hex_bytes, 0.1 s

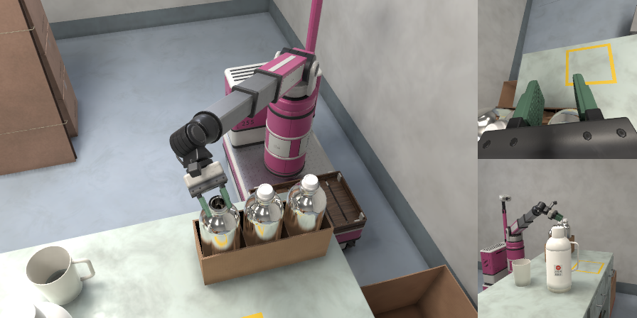R -46 824 586, 42 50 -76, -91 16 -39, 42. Camera 1997, 0 74 67, 100 0 0

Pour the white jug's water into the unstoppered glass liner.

7C69617B87847E08428EB
